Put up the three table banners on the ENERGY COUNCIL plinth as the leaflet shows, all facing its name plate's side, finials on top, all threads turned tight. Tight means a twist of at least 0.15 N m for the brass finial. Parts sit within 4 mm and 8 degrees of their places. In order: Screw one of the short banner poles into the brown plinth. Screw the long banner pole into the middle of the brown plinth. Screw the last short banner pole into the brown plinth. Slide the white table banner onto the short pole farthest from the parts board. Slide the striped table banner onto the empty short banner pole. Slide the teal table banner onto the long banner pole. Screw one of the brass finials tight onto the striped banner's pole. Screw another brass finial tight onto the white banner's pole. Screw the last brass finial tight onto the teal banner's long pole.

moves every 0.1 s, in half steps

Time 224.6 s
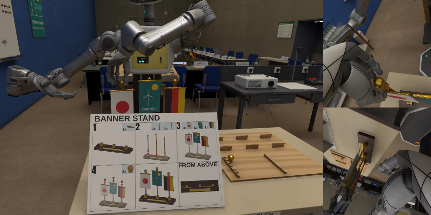C518 R390556502594467492534593516104t509490633i525612635m507613635r489613631e346566587 L457552490502600500582498442032t515473634i525425636m506425635r489425632e544480513

L503496505499400504500
L503496505499414504500
L503496505499434504500t500498500i499502500m500501500r500502500
L503498503499464502500t501495500i499506500m500505500r500505500
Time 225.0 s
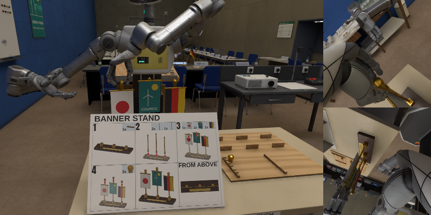C518 R390556502594467492534593516104t509490633i525612635m507613635r489613631e346566587 L457552491501600500600500495030t515472634i525426636m506426635r489426631e553467518

L501498502499490502500t501494500r500505500
L502498501499502502500t501495500i500506500m500505500r500506500
L504498501500506500500t501496500i500504500m500505500r500505500
L503498503498520499500t501490497i500506498m500503499r500506500
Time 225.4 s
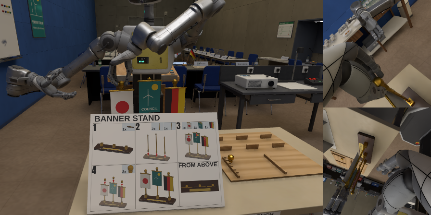C518 R390556502594467492534593516104t509490633i525612635m507613635r489613631e346566587 L457551491500600500600500493019t516468635i525433636m506431636r489433632e554466518

L501498504498538499500t502477491i499512495m500506497
L499500502500564500500t503472488i498514494m500507496
L500498500502584501500t502477491i498512495
L500498500502596501500t502476491i498514495m500511496r500501500
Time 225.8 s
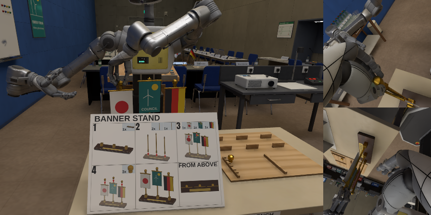C518 R390556502594467492534593516104t509490633i525612635m507613635r489613631e346566587 L457552490500600500584500446015t516464633i525434635m506430635r489436632e550477514

L499498502500598500500t502475491i498515495
L499498504500598500500t502476491
L500498506499598498500t502478492i498513496
L501498504499598498500t501480493i498512496m500510497
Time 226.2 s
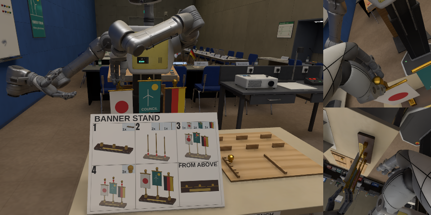C518 R390556502594467492534593516104t509490633i525612635m507613635r489613631e346566587 L457552490499600500528500404015t516464633i525435635m507430635r489437632e532486512

L499498504499598498500t501482494i498511497m500509497
L499498504499582498500t501484495i498510497
L501498504499562496500t500486495i499508497m500507497
L503498505499538498500t500494498i500503499m500503499
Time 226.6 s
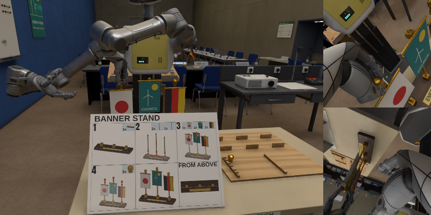C518 R390556502594467492534593516104t509490633i525612635m507613635r489613631e346566587 L456552490500600501475501403016t516465634i525435635m507430636r489437632e514488515

L503498505499518498500t500499500i500499500m500499500
L503498505499508498500t500499500r500499500
Lt500500499i500499500m500499500r500498500
L501500502500486500500i500499500m500499500
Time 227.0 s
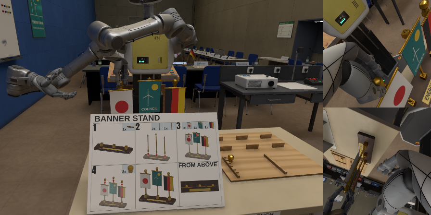C518 R390556502594467492534593516104t509490633i525612635m507613635r489613631e346566587 L456552491501600500471501404019t516467634i525433635m507429636r489436632e512488516

L503500503500464500500t500502500i500498500m500498500r500497500
L505498503498436499500t499506501i500493500m500494500r500493500
L505498503498414501500t499507501i500493500r500490500e579490482
L505498503499400502500t499505500m500498499
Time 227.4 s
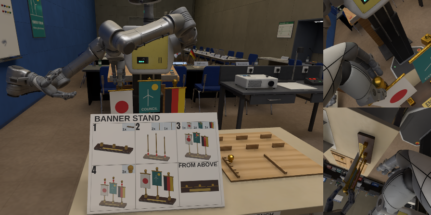C518 R390556502594467492534593516104t509490633i525612635m507613635r489613631e346566587 L456552490501600499520499402031t515472634i525426635m507423636r489427632e523487513

L505498503501398502500m500502499
L505496503501396502500
L503496505499396502500i499500500m500501500e599460508
L503496505499398504500
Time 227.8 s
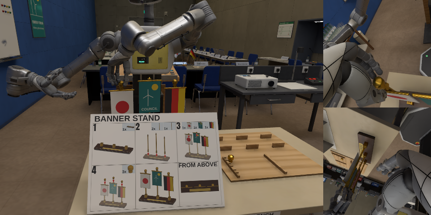C518 R390556502594467492534593516104t509490633i525612635m507613635r489613631e346566587 L456552491502600500582498442032t515473634i525425635m507425635r489425632e544480513

L503496505499400504500
L503496505499414504500
L503496503499436504500m500501500r500502500
L501498502499464502500t501497500i500504500m500504500r500505500
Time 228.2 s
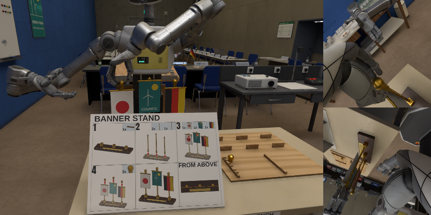C518 R390556502594467492534593516104t509490633i525612635m507613635r489613631e346566587 L457552491501600500600500494031t515473634i524426635m507426635r489426632e554468518

Lt501493500m500505500r500505500
L503498503499502502500t501494500i500505500m500505500r500506500
L503498503499506502500t500497500i500505500m500505500r500505500
L503498503500520500500t500501500i500505500m500505500
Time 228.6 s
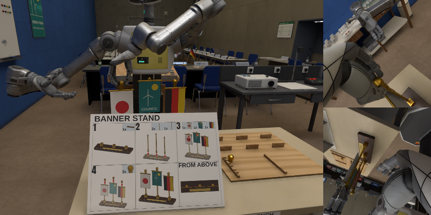C518 R390556502594467492534593516104t509490633i525612635m507613635r489613631e346566587 L457552491500600500600500493020t515469634i524432635m507431636r489433632e554468518

L501498502500538500500t501491498i500504499m500502499r500503500
L501500502500562500500t502476492i499510496m500505497
L502500501500584500500t504465485i498515493m499507496
L500498500500596500500t503470487i498516493m499509496
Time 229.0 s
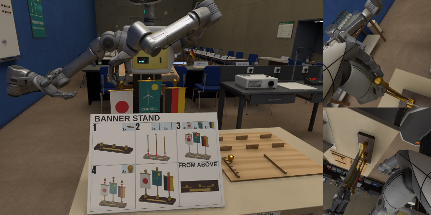C518 R390556502594467492534593516104t509490633i525612635m507613635r489613631e346566587 L457552490500600500584500446015t516464633i525433635m506431635r489435632e550478514

L499498502500598500500t503471488i498518493m500512496r500501500
L499498504501598498500t502472488i498519493m500513495
L498498506501598498500t502473489i497518494
L498498506499598498500t502475490i497515495m500512496
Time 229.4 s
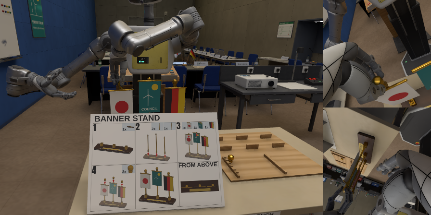C518 R390556502594467492534593516104t509490633i525612635m507613635r489613631e346566587 L456552490499600501528501404014t516464633i526435635m506431635r489436632e532487512

L501498504499598498500t501477491i497513495m500511496
L501498504499582498500t501480492i498512495m500510496
L501498504499562498500t501482494i498511496m500509496
L501498504499536498500t500483495i498510497
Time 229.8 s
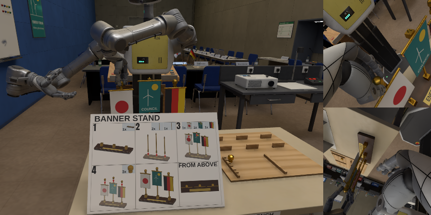C518 R390556502594467492534593516104t509490633i525612635m507613635r489613631e346566587 L456552490499600501475501403015t516464633i526435634m506431635r489436632e515489515

L503498505499514498500t500483495i498509497
Lt500488496i498506498m501507497
Lt499490497i498505498m501506498
Lt499491497
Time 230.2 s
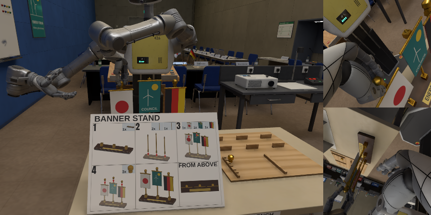C518 R390556502594467492534593516104t509490633i525612635m507613635r489613631e346566587 L456552491500600500472500404016t516465633i525434635m506431635r489436632e513489515

L501498502500502500500t500495499i500503499m500503499
L501498502500504500500t500499500i501500500m499500500
L501500502500504500500t500499500r500499500
L503500505500504500500t500500499i500499500m500499500
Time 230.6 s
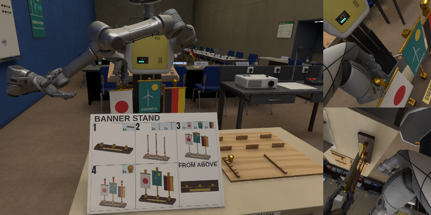C518 R390556502594467492534593516104t509490633i525612635m507613635r489613631e346566587 L456552490500600501470501405018t516466634i526433635m506430636r489436632e512489516

L503500505500492500500i500499500m500499500r500498500e498500501
L503498503498470499500t500501500i500498500m500498500r500498500
L503498503498442499500t499505500i500494500m500494499r500494500
L505498503499416502500t499506500i499494500r500491500
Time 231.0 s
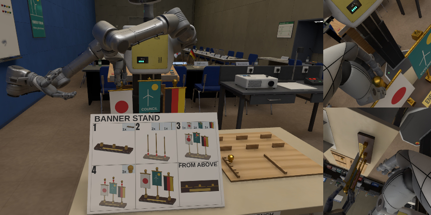C518 R390556502594467492534593516104t509490633i525612635m507613635r489613631e346566587 L456552491501600500499500400026t515470633i526429635m506426635r489431632e517488514

L505498503499402502500t499505501m501498500r500492500
L505496503501398502500i500498501
L505496505501398502500
L503496505499398502500i500499500e600464506
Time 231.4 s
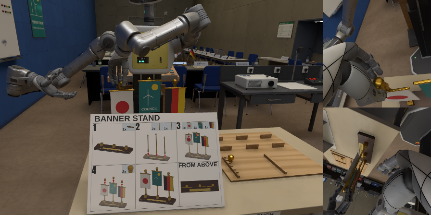C518 R390556502594467492534593516104t509490633i525612635m507613635r489613631e346566587 L457552491502600500567499425031t515473634i525426636m507425635r489425632e538484512

L503496505499398504500
L503494503499398504500
L503496503499410504500
L501496504499430504500t500499500i500499501m500501500r500501500
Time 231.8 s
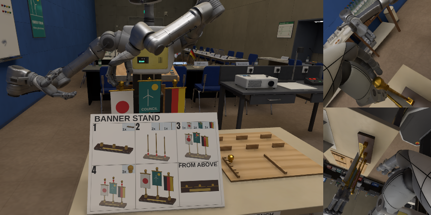C518 R390556502594467492534593516104t509490633i525612635m507613635r489613631e346566587 L457552491501600500599499484032t515473634i525425635m507425635r489425632e553472516

L501496504499458504500t501495500i500503501m500504500r500505500
L501496502499484502500t501494500i500505500m500505500r500506500
L503498503500500500500t501494500i500507500m500505500r500506500
L504498501500506500500t501495500i500507500m500505500r500505500
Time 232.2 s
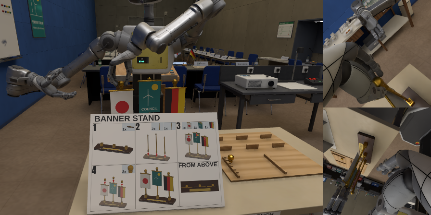C518 R390556502594467492534593516104t509490633i525612635m507613635r489613631e346566587 L457552491500600500600500495021t516468635i525431636m507430636r489432632e554467518

L501498502499518502500t501492498i499505499m500502499r500504500
L501498502499534502500t502479492i499510496m500506497
L501500502500558500500t503472488i498513494m499508496
L499498502500580500500t502478491i499512495
